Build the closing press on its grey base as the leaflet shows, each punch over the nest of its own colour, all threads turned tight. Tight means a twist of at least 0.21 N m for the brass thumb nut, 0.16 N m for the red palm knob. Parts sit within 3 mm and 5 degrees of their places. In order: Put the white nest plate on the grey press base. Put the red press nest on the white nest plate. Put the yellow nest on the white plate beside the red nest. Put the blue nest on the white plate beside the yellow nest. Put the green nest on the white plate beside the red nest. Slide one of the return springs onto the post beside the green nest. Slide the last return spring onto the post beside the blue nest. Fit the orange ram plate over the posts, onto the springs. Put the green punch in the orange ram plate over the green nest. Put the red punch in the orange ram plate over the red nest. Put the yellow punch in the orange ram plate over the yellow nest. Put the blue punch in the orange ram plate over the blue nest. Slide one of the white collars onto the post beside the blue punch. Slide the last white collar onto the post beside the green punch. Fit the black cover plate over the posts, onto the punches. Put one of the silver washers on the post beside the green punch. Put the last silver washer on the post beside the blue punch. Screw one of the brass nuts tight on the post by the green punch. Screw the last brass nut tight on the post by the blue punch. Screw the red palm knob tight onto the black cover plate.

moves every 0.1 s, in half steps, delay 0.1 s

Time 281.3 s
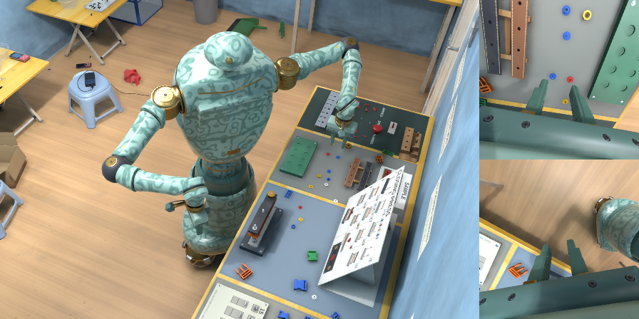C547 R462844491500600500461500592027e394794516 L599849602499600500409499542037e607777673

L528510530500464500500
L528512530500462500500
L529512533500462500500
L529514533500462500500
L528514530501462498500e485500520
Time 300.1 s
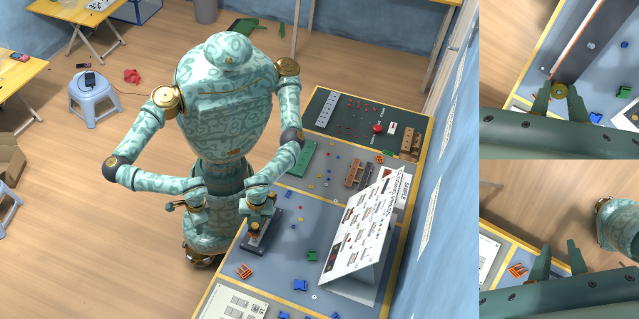C547 R462844491500600500461500592027e394794516 L511840491500600500599500485027e545797555

L502502501500604500500
L502502501500602500500
L501502503500596500500
L499502502500560500500
L499502502500520500510
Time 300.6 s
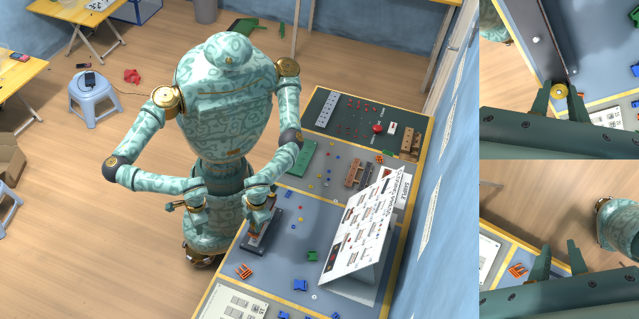C547 R462844491500600500461500592027e394794516 L511840491500600500548500412027e543798555

L499502502500502500508
hold
hold
L500498500500492500500
L500498500500456500500
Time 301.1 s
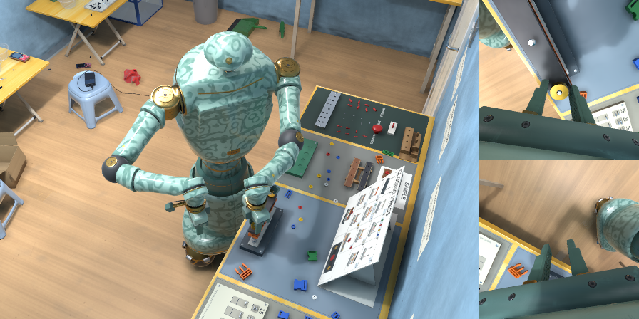C547 R462844491500600500461500592027e394794516 L511841491500600500545500411035e543799555

L499498502500418500500e510492498
L501498503500400500500
L502498501500396500500
L500498500500396500500
L499498502500396500500
